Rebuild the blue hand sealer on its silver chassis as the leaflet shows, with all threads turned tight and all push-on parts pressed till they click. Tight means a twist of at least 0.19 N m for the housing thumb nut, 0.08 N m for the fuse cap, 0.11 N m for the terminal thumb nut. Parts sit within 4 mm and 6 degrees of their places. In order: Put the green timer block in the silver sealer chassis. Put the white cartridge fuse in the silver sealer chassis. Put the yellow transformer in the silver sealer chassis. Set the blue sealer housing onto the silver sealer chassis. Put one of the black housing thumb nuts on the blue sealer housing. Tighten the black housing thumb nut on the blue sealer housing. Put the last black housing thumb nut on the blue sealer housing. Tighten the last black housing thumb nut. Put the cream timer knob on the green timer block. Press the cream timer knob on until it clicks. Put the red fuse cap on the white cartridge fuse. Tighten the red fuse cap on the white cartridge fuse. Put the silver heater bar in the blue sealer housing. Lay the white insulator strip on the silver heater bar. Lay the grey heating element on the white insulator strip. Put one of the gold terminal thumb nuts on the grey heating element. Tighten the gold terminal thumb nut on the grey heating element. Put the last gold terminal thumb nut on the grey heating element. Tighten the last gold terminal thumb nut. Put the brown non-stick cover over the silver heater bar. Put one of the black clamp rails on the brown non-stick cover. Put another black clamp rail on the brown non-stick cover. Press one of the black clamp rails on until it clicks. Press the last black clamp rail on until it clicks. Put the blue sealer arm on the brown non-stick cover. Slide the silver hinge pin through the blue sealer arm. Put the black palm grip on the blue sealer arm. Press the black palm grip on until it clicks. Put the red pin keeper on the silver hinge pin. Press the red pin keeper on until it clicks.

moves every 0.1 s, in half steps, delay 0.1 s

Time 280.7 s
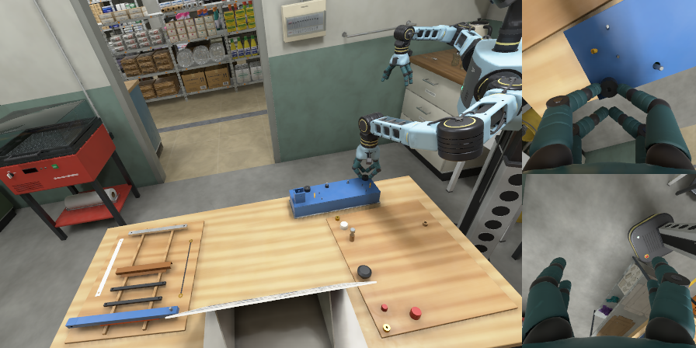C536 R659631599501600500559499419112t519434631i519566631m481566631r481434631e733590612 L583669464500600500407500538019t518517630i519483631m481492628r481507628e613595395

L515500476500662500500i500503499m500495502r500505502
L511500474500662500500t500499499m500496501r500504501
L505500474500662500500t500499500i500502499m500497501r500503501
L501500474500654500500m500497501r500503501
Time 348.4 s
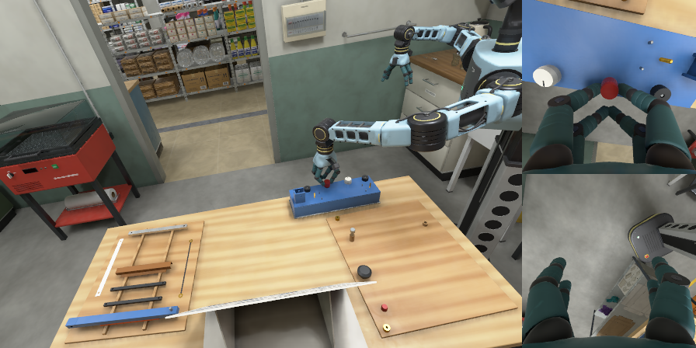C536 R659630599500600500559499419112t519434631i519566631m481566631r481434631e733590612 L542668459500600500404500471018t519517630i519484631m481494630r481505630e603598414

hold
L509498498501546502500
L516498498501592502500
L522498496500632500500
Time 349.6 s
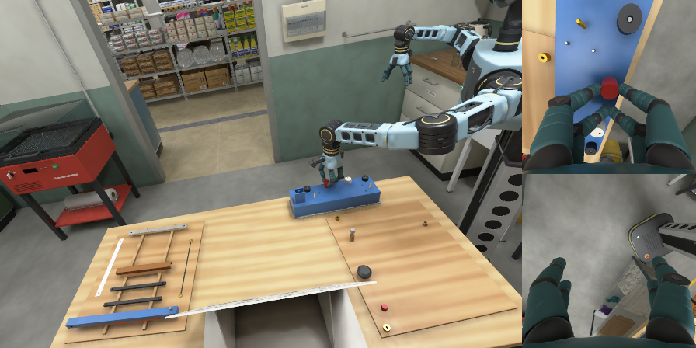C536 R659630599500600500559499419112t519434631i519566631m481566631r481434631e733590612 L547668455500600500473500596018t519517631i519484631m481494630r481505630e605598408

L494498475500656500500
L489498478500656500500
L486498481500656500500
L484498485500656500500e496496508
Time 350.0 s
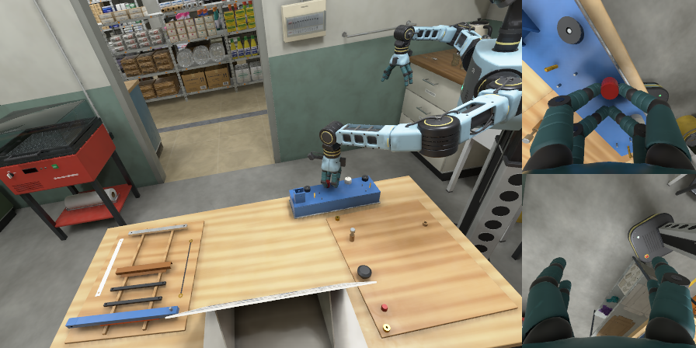C536 R659630599500600500559499419112t519434631i519566631m481566631r481434631e733590612 L547668452501600500554500584018t519518631i519484631m481494630r481505630e606598406

L480498490500656500500
L478498494500656500500
L479498498500648500500
L486498501500610500500
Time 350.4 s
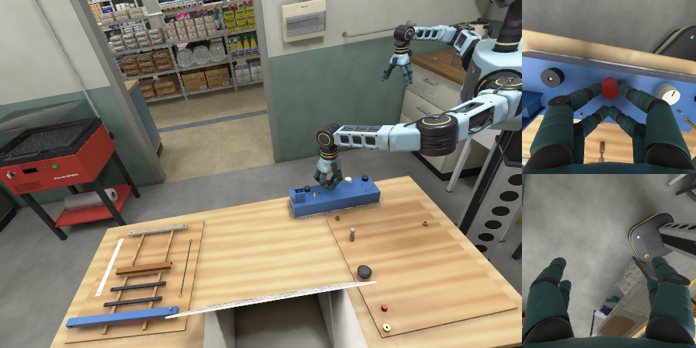C536 R659630599501600500559499419112t519434631i519566631m481566631r481434631e733590612 L543668450500600499599500516018t519518631i519484631m481494630r481505630e605598408

L493498500
L499498498500528500500
hold
hold
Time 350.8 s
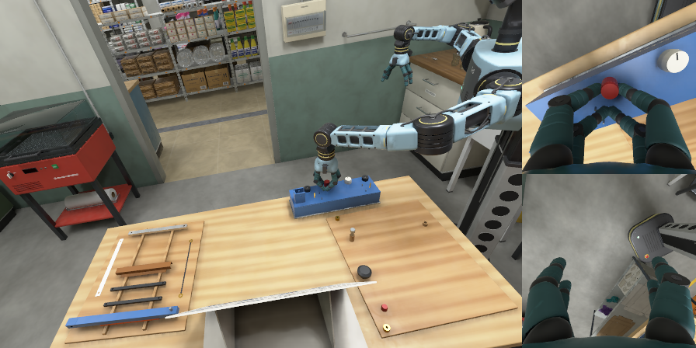C536 R659630599501600500559499419112t519434631i519566631m481566631r481434631e733590612 L541668450500600499595499469018t519518631i519484631m481494630r481505630e605598409

hold
L503498498500494500500t500489496i500518492m500515492r500485492
L506498498500480500500t500496499i500506498m500505498r500495498
L513498498500440500500t500501500i500499500m500499500r500501500
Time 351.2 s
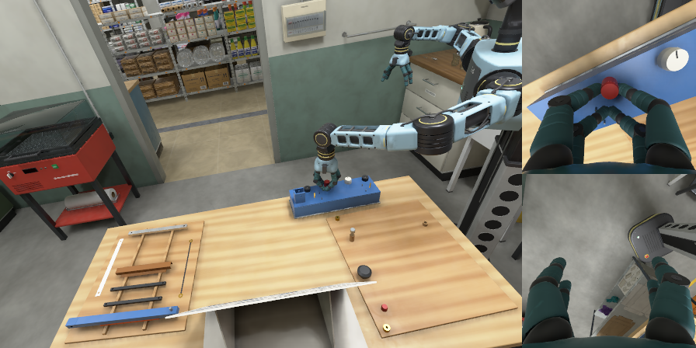C536 R659630599501600500559499419112t519434631i519566631m481566631r481434631e733590612 L541668450500600499595499468018t519518631i519484631m481494630r481505630e605598409

L519498498501396502500t500503500i500497500m500497500r500503500
L524498499501360502500t500505500i500496500m500495500r500505500
L525498504503342500500t500507500i500495500m500488500r500513500e506494485
L524498509502336499500t500503500m500488500
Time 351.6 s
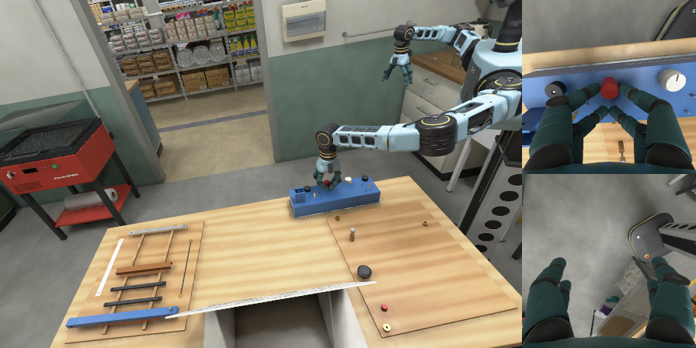C536 R659630599501600500559499419112t519434631i519566631m481566631r481434631e733590612 L543668450500600499599500511024t519521631i519481631m481491630r481508630e606598407

L522498513502334499500t500498500i500499499r500510500
L519500518500334500500m500495500
L514500522500334500500i500501500
L509498526500334500500
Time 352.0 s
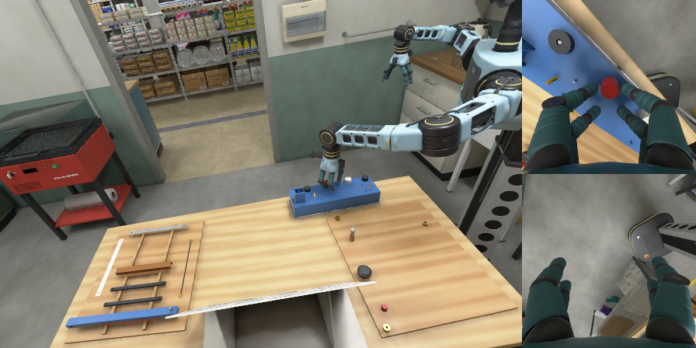C536 R659630599501600500559499419112t519434631i519566631m481566631r481434631e733590612 L547668452500600500554500584028t519522631i519478631m481480631r481520631e606598406

L504498525500334500500
L498498524498334501500e490498520
Re498498501 L492498523498334501500e488496524
L486498521498334501500e486496531
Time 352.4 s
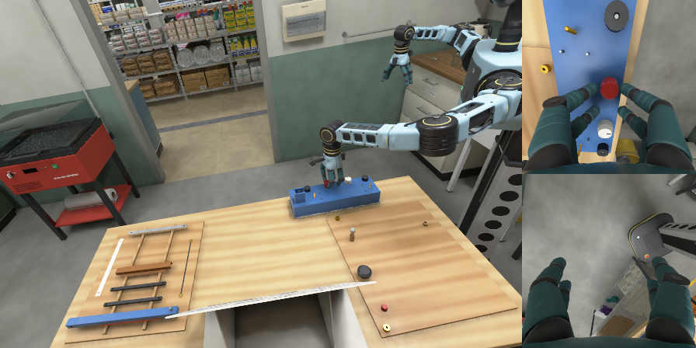C536 R659630599501600500559499419112t519434631i519566631m481566631r481434631e733590612 L547668456500600500469500595027t519521631i519478631m481479631r481521631e605598407

L483498518501342502500
L487500510501384502500
L494498505
L498498501500472500500
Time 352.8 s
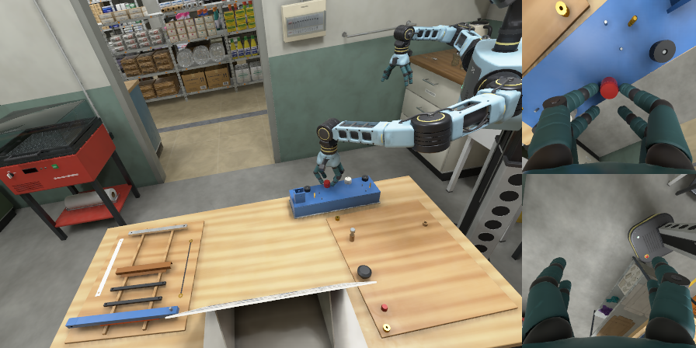C536 R659631599501600500559499419112t519434631i519566631m481566631r481434631e733590612 L545668459500600500409500541027t519521631i519478631m481479631r481521631e604598411

hold
hold
hold
Lt500496500i500505500m500504500r500496500
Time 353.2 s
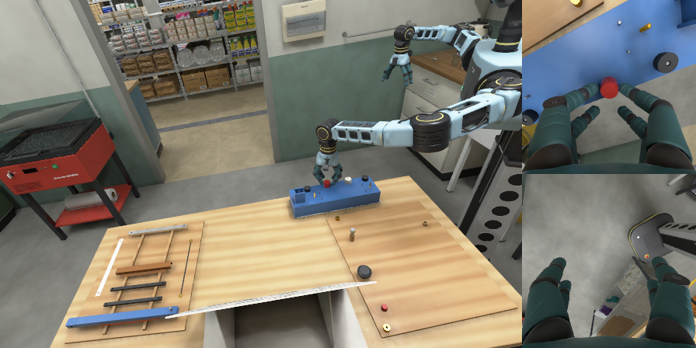C536 R659630599500600500559499419112t519434631i519566631m481566631r481434631e733590612 L544668459500600500404500529027t519521631i519478631m481479631r481521631e603598412

L503500498500510500500
L509500496500550500500t500496500
L516500491500598500500t500498499i500504498m500502499r500498499
L519500486500636500500t500494497i500510496m500508497r500493497
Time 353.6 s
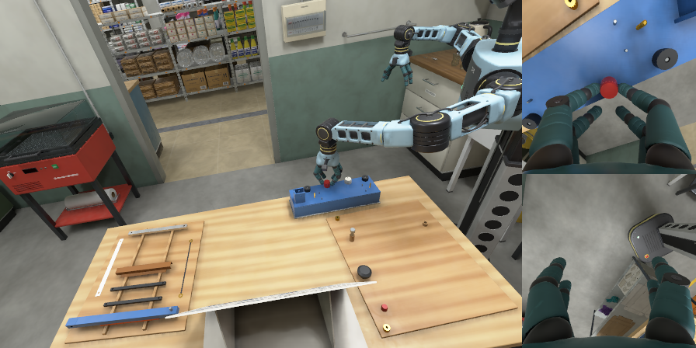C536 R659630599501600500559499419112t519434631i519566631m481566631r481434631e733590612 L545668459500600500409500541021t519519631i519481631m481482631r481518630e603598412

L519500478500656500500t500491496i500516494m500513495r500487495
L515500476500662500500t500491497
L510498473500666500500t500490497i500516494m500508497r500491497
L502498473500666500500r500496499
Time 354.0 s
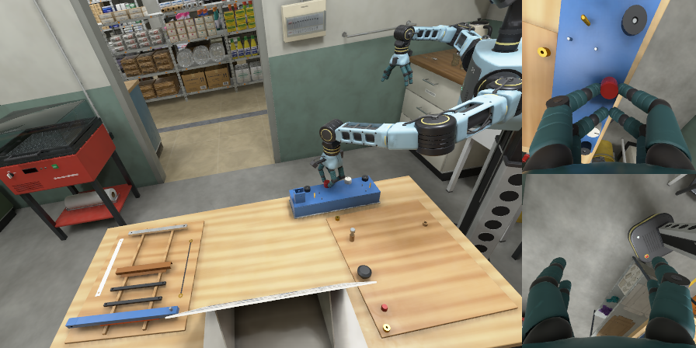C536 R659630599501600500559499419112t519434631i519566631m481566631r481434631e733590612 L547668456500600500467500594019t519518630i519483631m481493627r481507626e605598408

L497498472500666500500e506494488
Re498498501 L491498474500666500500
L488498477500666500500
L483498480500666500500
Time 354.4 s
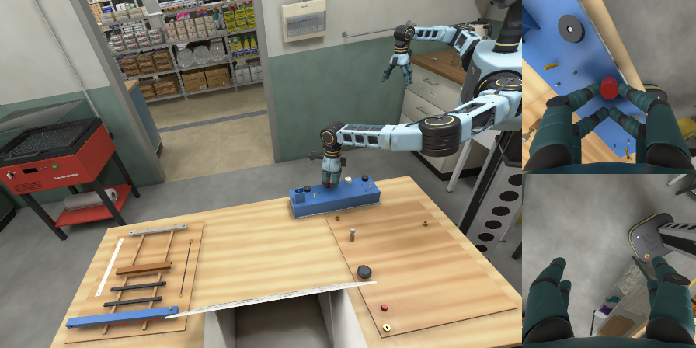C536 R659630599501600500559499419112t519434631i519566631m481566631r481434631e733591612 L547668452500600500552500585019t519518630i519483631m481493627r481506627e606598406

L479500486500666500500
L477498492500666500500
L478498497500658500500
L484498499500616500500
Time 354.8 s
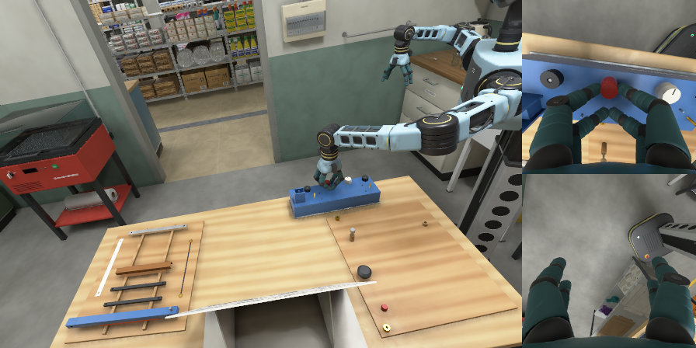C536 R659630599500600500559499419112t519434631i519566631m481566631r481434631e733590612 L543668450500600500599500513019t519518630i519483631m481493627r481506627e606597407

hold
L497498500500528500500
hold
hold
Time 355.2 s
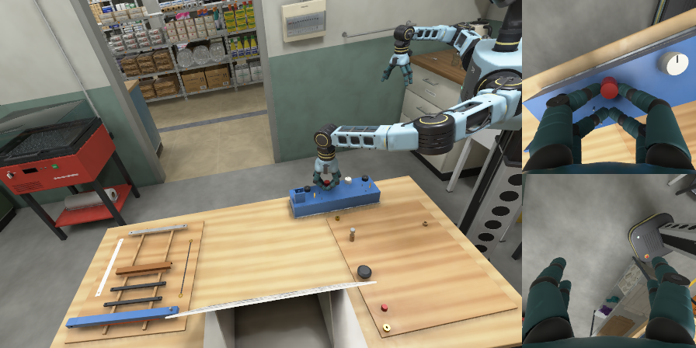C536 R659630599501600500559499419112t519434631i519566631m481566631r481434631e733590612 L542668450501600500596499474019t519518630i519483631m481493627r481506627e605598409

hold
L503498498501494502500t500492498i500512496m500502499r500498499
L506498498501482502500t500497500i500504499m500501500r500499500
L512498499500440500500t500501500i500499500m500499500r500501500
L519498498500396500500t500503500i500497500m500497500r500503500
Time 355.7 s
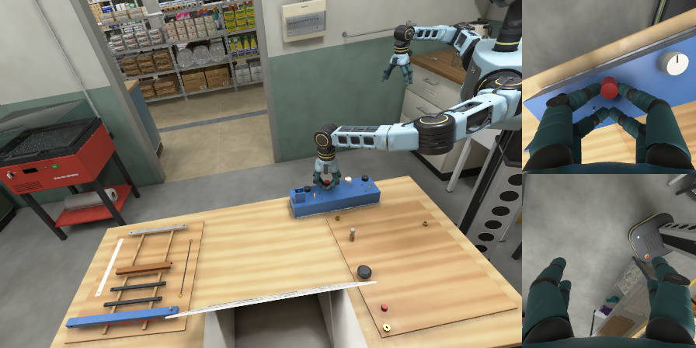C536 R659630599501600500559499419112t519434631i519566631m481566631r481434631e733590612 L542668450500600500597500476019t519518631i519483631m481493627r481507627e605598409

L524500502500362500500
L525500506500346500500
L524500512500340500500t500499500m500495502r500506502
L522498516500338500500t500499500m500492503r500508503
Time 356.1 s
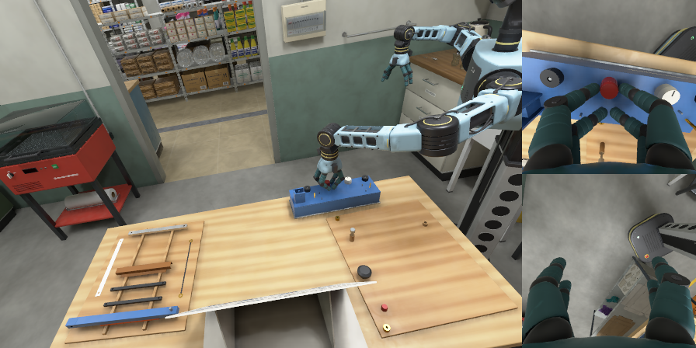C536 R659630599501600500559499419112t519434631i519566631m481566631r481434631e733590612 L544668450500600500593500536025t519521631i519480631m481490627r481509627e606598406

L517498520500336500500t500501500i500499500m500491503r500509503e498496504
L514498522500336500500t500501500e494494509
L508498524500336500500m500495501r500505501
L502498526501338502500m500497501r500503501
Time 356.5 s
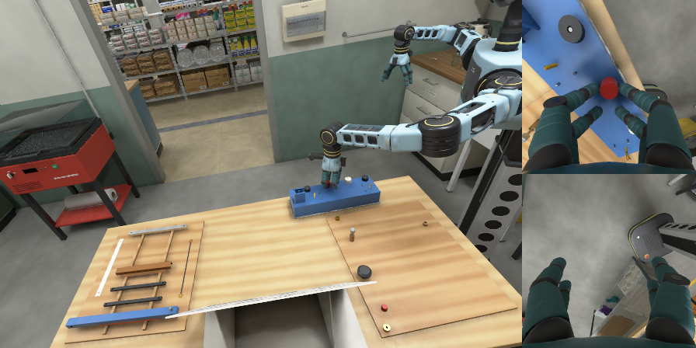C536 R659630599501600500559499419112t519434631i519566631m481566631r481434631e733590612 L547668453500600500532500595026t519521631i519479631m481482630r481517630e606598406

L496498525501338502500
L491500522500336500500r500502501
L486500518500336500500
L484500515500344500500
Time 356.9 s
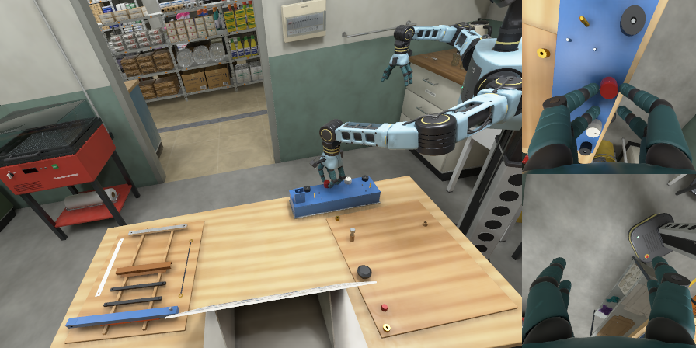C536 R659630599501600500559499419112t519434631i519566631m481566631r481434631e733590612 L547668457499600500448500585026t519521631i519479631m481480631r481520631e605598408

L487498510500386500500
L494498505500434500500
L498498501500472500500
hold
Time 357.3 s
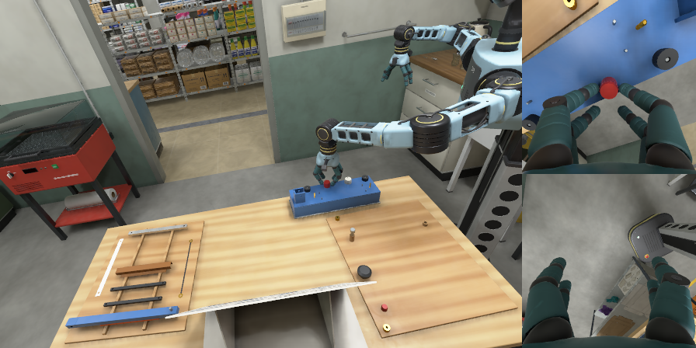C536 R659630599501600500559499419112t519434631i519566631m481566631r481434631e733590612 L544668459500600500406500533026t519521631i519479631m481479631r481521631e604599412

hold
hold
Lt500496500i500505500m500504500r500495500
L503500498501510502500t500498500i500504499r500495499
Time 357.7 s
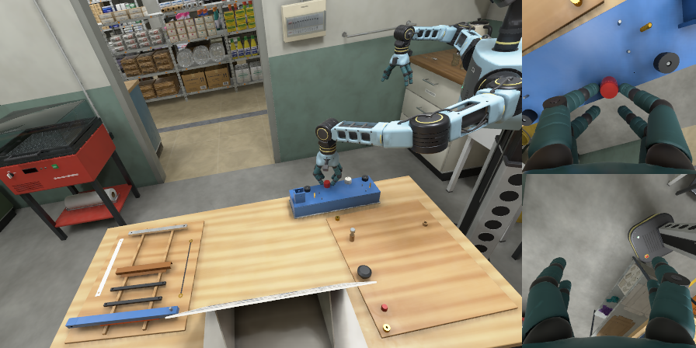C536 R659630599500600500559499419112t519434631i519566631m481566631r481434631e733590612 L544668459500600500404500529026t519521631i519479631m481479631r481521631e603599412

L509500496501550502500t500496500i500504500r500496500
L516500491501598502500t500498499i500504499m500503499r500496499e507492482
L519500486500636500500t500494498i500510497m500508497r500491497
L519498478500656500500t500491496i500516494m500513495r500486494
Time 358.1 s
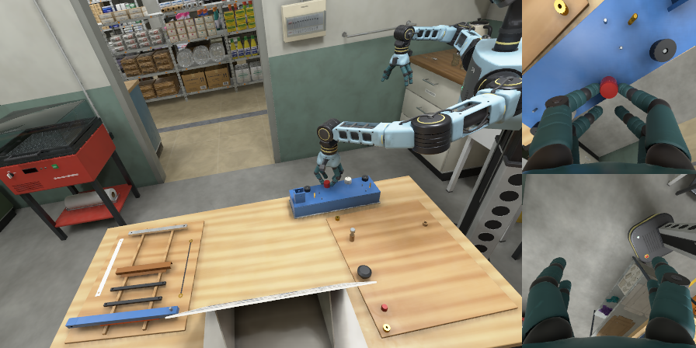C536 R659631599501600500559499419112t519434631i519566631m481566631r481434631e733590612 L545668458499600500417499555021t519518631i519481631m481484630r481516631e604599411

L515498476500662500500
L510498473500666500500t500490497i500516494m500509497r500491497
L504498472500666500500m500505498r500495498
L498498474500666500500i500516494
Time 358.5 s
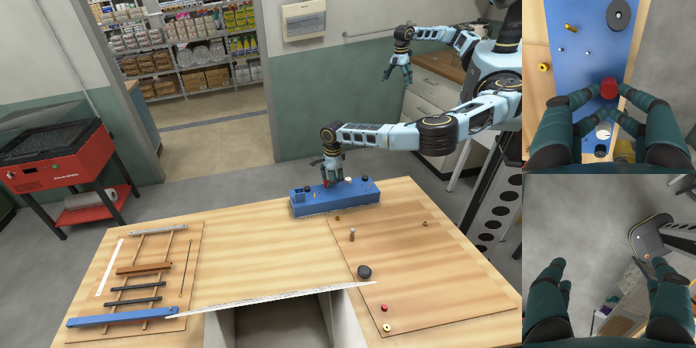C536 R659630599501600500559499419112t519434631i519566631m481566631r481434631e733591612 L548668455500600500488500599018t519517630i519483631m481493627r481506627e606598407

L492498476500666500500r500496498e500496500
L488498477500666500500t500491497i500514495m500503499r500497499
L483498480500666500500t500492497i500513495m500502499r500498499
L479498486500666500500t500492498i500512496m500501500r500499500
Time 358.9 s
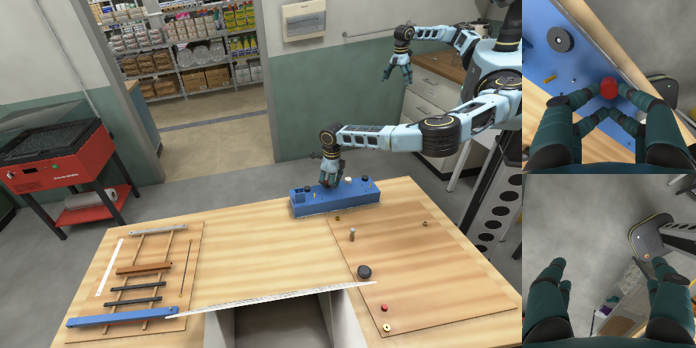C536 R659630599500600500559499419112t519434631i519566631m481566631r481434631e733590612 L546668451500600500570499572018t519517630i519483631m481493627r481506627e606598406

L477498492500666500500t500493498i500511496r500500501
L478498497501658502500m500501500
L484498499501616502500t500494498i500510497m500499500r500501500
Lt500495498i500508497m500498500r500502500
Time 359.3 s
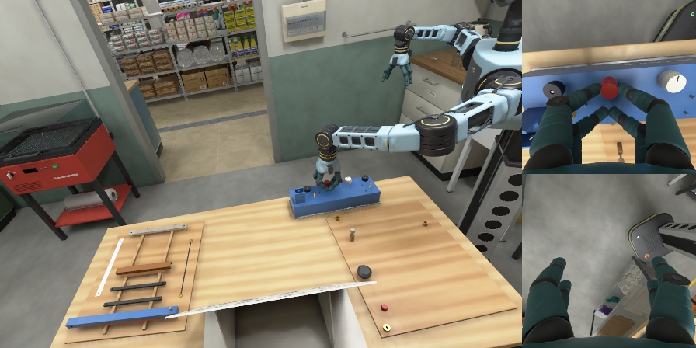C536 R659630599501600500559499419112t519434631i519566631m481566631r481434631e733590612 L542668450501600500600499493019t519517631i519483631m481492628r481507628e605598408

L497498500500528500500t500496499i500507498m500496501r500503501
Li500506498r500503501
Lt500493498i500510497m500501500r500499500
Lt500492497i500511496m500504499r500496498
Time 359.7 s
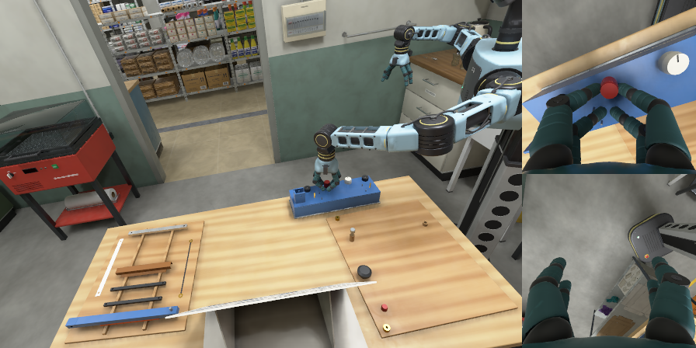C536 R659630599501600500559499419112t519434631i519566631m481566631r481434631e733590612 L542668450501600500596499474019t519518631i519483631m481489628r481509629e605599409

Lt499491497i500512496m500505498r500495498
Lt500494498i500509497m500502499r500498499
L503498500500494500500t500498499i500503499m500499500r500501500
L504498499500482500500t500501500i500499500m500497501r500503501
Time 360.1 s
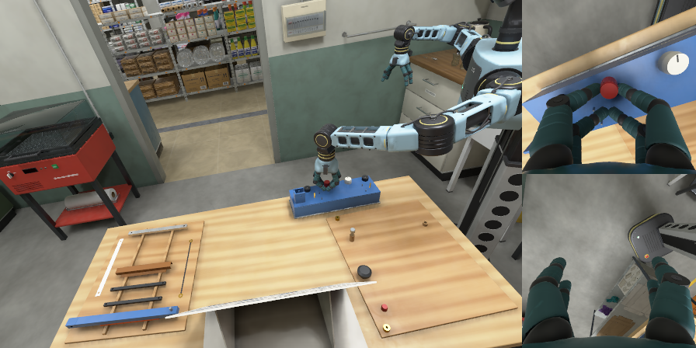C536 R659630599500600500559499419112t519434631i519566631m481566631r481434631e733590612 L542669450501600500596499474019t519517631i519483631m481492628r481507628e605599409

L512498499500440500500t500503500i500497500m500495501r500505501
L519498498500398500500t500503500i500497500m500495501r500505501
L524498502500362500500e506494485
L526500505500346500500m500496501r500505501e506492485
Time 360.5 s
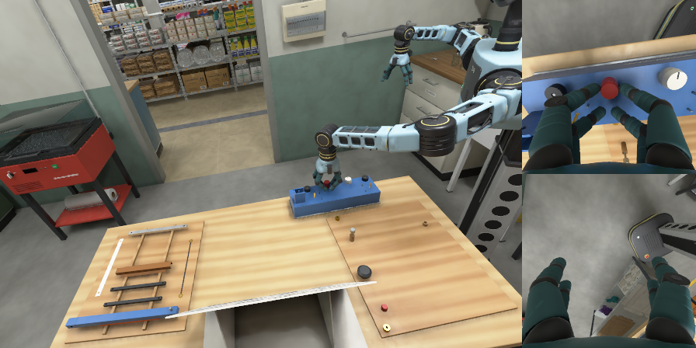C536 R659630599501600500559499419112t519434631i519566631m481566631r481434631e733590612 L543668450501600500600499507025t519521631i519480631m481487629r481511629e605599408

L526500511500340500500m500495501r500507501
L522500516500338500500m500494502r500507502
L517498520500336500500r500506501
L512498523500336500500m500496501r500504501
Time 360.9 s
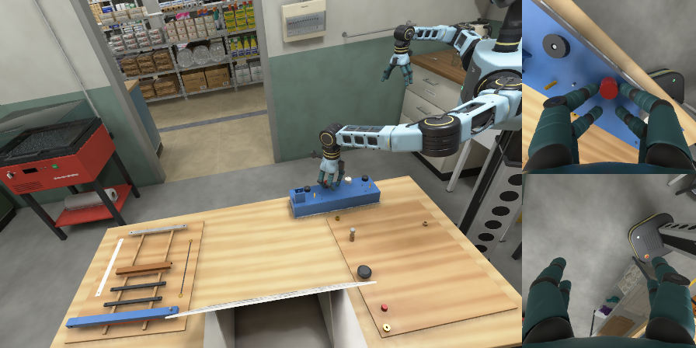C536 R659630599501600500559499419112t519434631i519566631m481566631r481434631e733590612 L547669452500600501561499579026t519521631i519479631m481482630r481518630e606598406

L508498524500336500500
L504500525500336500500
L495500524500336500500
L491498522500336500500e486498528
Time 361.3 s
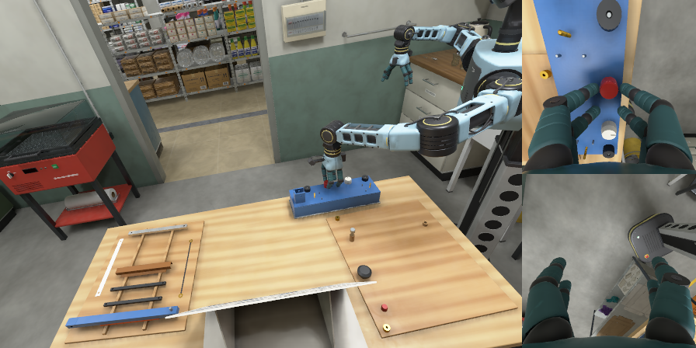C536 R659630599501600500559499419112t519434631i519566631m481566631r481434631e733590612 L547668455500600500477500597026t519521631i519479631m481479631r481521631e606598407

L484498519500338500500
L484498515500346500500
L487498510500386500500
L494498505500432500500
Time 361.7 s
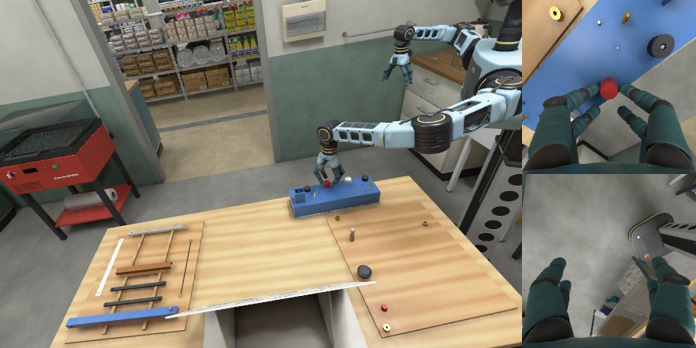C536 R659630599500600500559499419112t519434631i519566631m481566631r481434631e733590612 L545668459500600500412500547026t519521631i519479631m481479631r481521631e604598411

hold
hold
hold
hold
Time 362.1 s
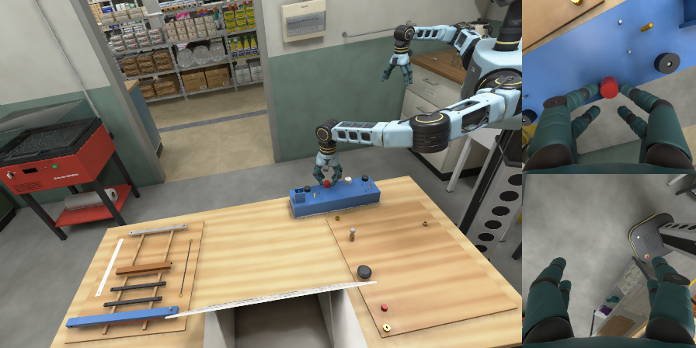C536 R659630599500600500559499419112t519434631i519566631m481566631r481434631e733590612 L544668459500600500404500528026t519521631i519479631m481479631r481521631e603598412

L502500499t500496500i500504500m500504500r500496500
L502500499498510501500
L509500496498550501500t500496500i500504500
L516500491501598502500t500498499i500505498m500504499r500496499
L519500486501638502500t500494498i500512496m500509497r500491497
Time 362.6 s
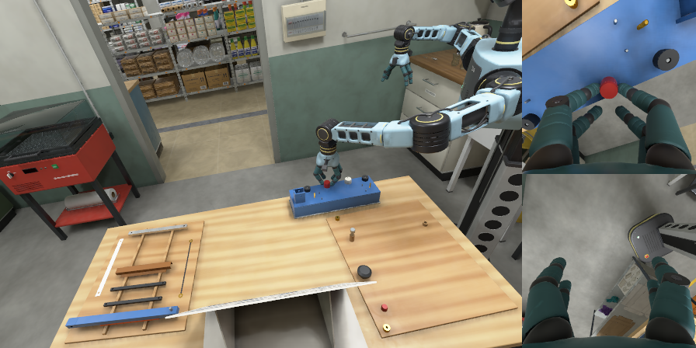C536 R659630599501600500559499419112t519434631i519566631m481566631r481434631e733590612 L545669459500600499408500540021t519518631i519481631m481483631r481517631e603598412

L517500480500656500500t500491496i500517493m500514494r500486494
L515498476500662500500i500516494
L509498476500664500500t500490497i500517494m500508497r500492497
L502498473500666500500e506494485
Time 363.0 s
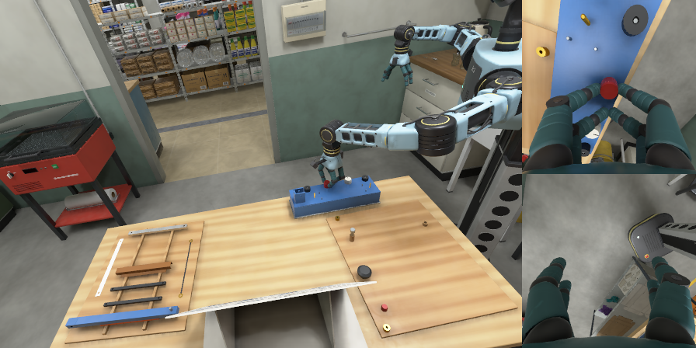C536 R659630599500600500559499419112t519434631i519566631m481566631r481434631e733590612 L547669456499600500466500594018t519517630i519483631m481493626r481506626e605598408

L498498474500666500500e504494489
Re497502500 L492498476500666500500e500496497
L488498477500666500500e500500500
L481498482500666500500t500492497i500515494m500502499r500498499e498500507
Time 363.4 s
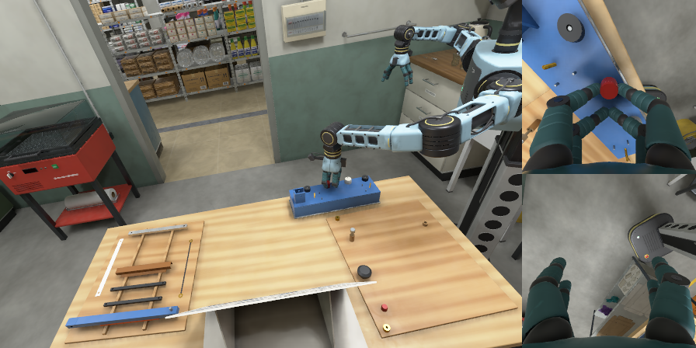C536 R659630599501600500559499419112t519434631i519566631m481566631r481434631e733591612 L547669452500600500551500586018t519517630i519483631m481494627r481506627e606598406

L479500486500666500500i500514495m500501500r500499500e492502516
L477498492500666500500t500493498i500512496
L478498497500658500500m500501500r500499500
L484500499500616500500
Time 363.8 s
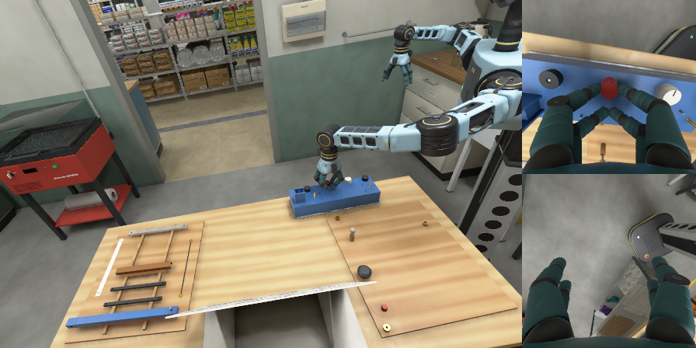C536 R659630599500600500559499419112t519434631i519566631m481566631r481434631e733590612 L543669450501600500599499514019t519518631i519483631m481493627r481507627e606598407

L491498502500568500500i500511496m500501500r500499500
Lt499493498i500510496m500499500r500501500
Lt499494498i500509497
Lm500498500r500502500
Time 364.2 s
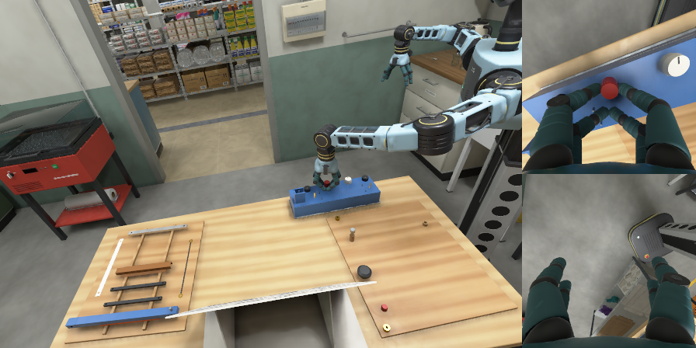C536 R659630599501600500559499419112t519434631i519566631m481566631r481434631e733590612 L542669450501600500597499475019t519518631i519483631m481492628r481508628e605598409

hold
Lt500495498i500508497m500501500r500499500
L503500498501496502500t500498499i500503499m500501500r500499500
L505500496501484502500t500501500i500499500m500499500r500501500
L510498497500448500500t500503500i500497500m500497500r500503500
L516498498500412500500t500503500i500497500m500496500r500504500
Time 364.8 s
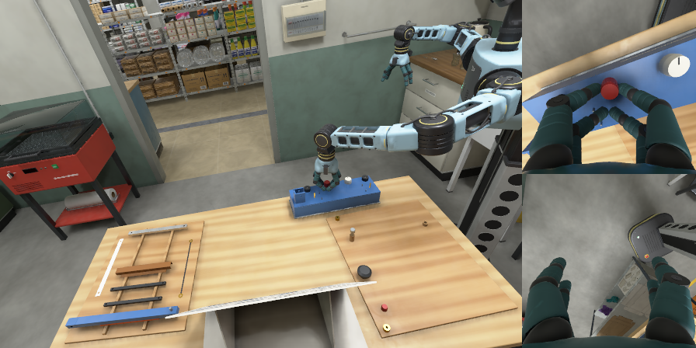C536 R659630599501600500559499419112t519434631i519566631m481566631r481434631e733590612 L542669450501600500597500477021t519519631i519482631m481492628r481508628e605598409

L520498500500382500500
L522500503500368500500t499500500m500494501r500506501
L523500508500364500500t500499500m500493502r500507502
L521500512500362500500m500493503r500507503e504494492
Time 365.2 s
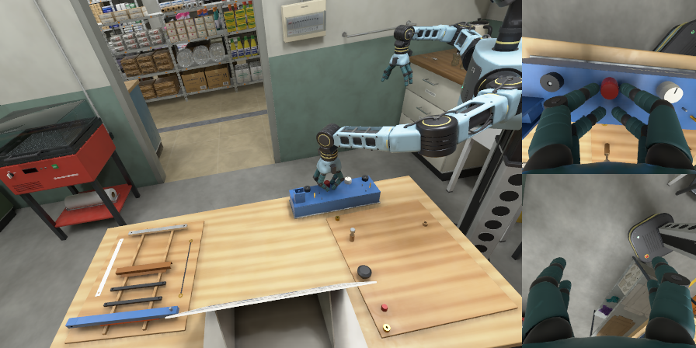C536 R659630599501600500559499419112t519434631i519566631m481566631r481434631e733590612 L544669450500600500596500529026t519522631i519479631m481487628r481512628e606599407

L518498514500362500500m500494502r500506502
L515498516500362500500
L512498519500362500500
L507498520500368500500
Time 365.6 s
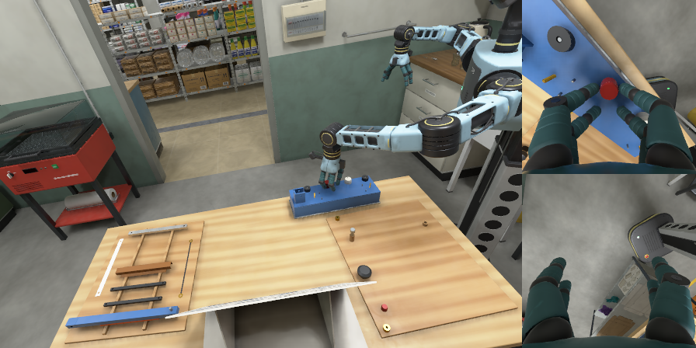C536 R659630599501600500559499419112t519434631i519566631m481566631r481434631e733591612 L547669452500600500551500586026t519521631i519479631m481480630r481520630e606598406

L506498515500402500500
L504498509500442500500
hold
hold
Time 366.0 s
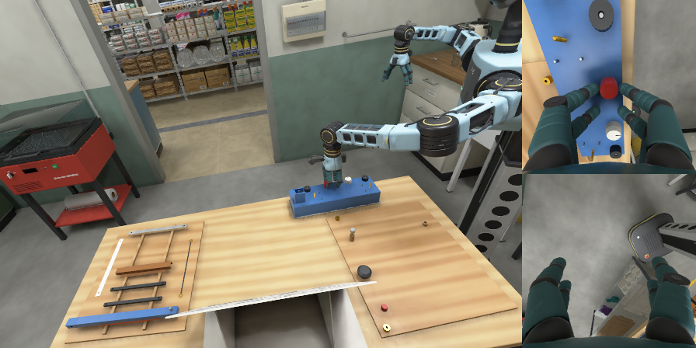C536 R659630599501600500559499419112t519434631i519566631m481566631r481434631e733591612 L548669455500600500495500600026t519521631i519479631m481479631r481520630e606598407

Lr500501501
hold
Lt500496501i500505500m500504501r500496501
Lr500495500
Lt500495500i500505500m500504500r500494500
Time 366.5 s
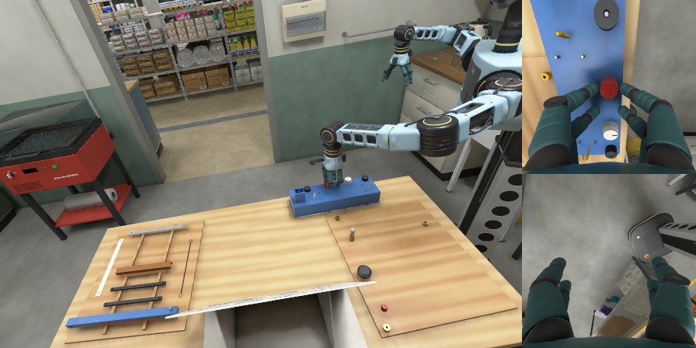C536 R659630599501600500559499419112t519434631i519566631m481566631r481434631e733591612 L548669455500600500492500600024t519520631i519480631m481480631r481521631e606598407

Lt500500499i500500499m500505500r500494500
Lm500505500r500494500
Lm500505500r500494500
Lm500505500r500494500
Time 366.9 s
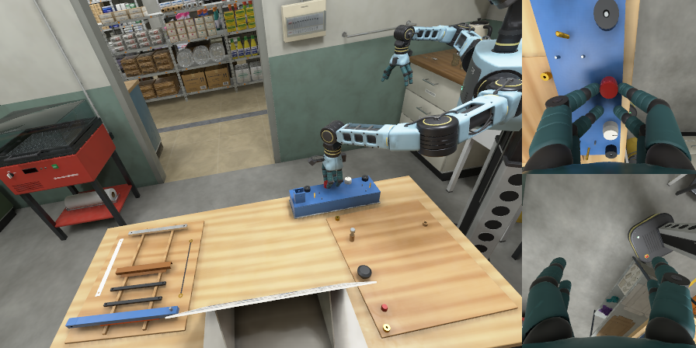C536 R659630599501600500559499419112t519434631i519566631m481566631r481434631e733591612 L548669455500600500492500600022t519519631i519481631m481486631r481514631e606598407

Li500499500m500505500r500494500
Lt500500501m500505500r500494500
Lm500505500
Lt500499500i500501500m500502499r500498499
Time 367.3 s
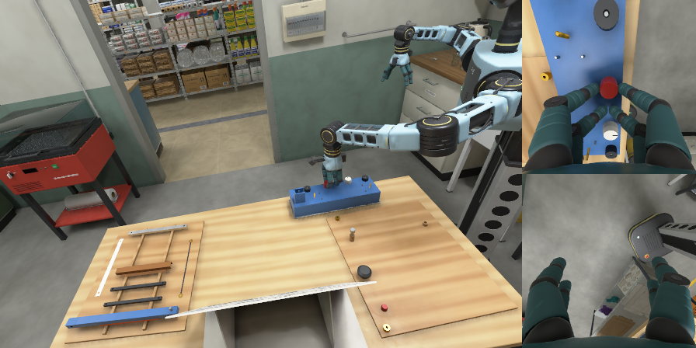C536 R659630599501600500559499419112t519434631i519566631m481566631r481434631e733591612 L548669455500600500492500600023t519519631i519480631m481491631r481507631e606598407

Lt500487495i500518494m500517491r500482490
Lt500477489i500533484m500531479r500468478
Lt500472484i500540474m500538469r500461468
L502498499501502502500r500463469
L502498496501514502500t500474486
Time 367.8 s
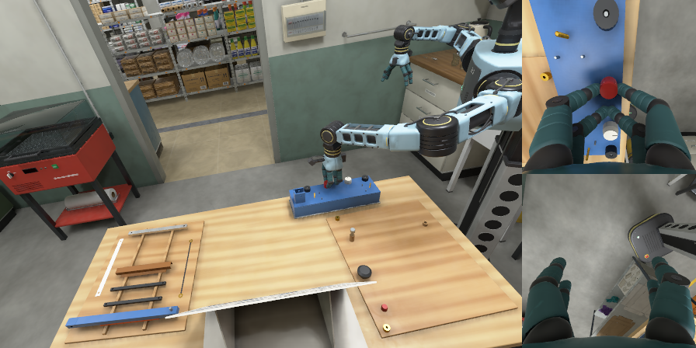C536 R659630599501600500559499419112t519434631i519566631m481566631r481434631e733591612 L548669455500600500492500600017t519516630i519483630m481494630r481503630e606598407

L502498493501530502500m500537470
L501498492500542500500
L500498490500546500500
L500498493500534500500
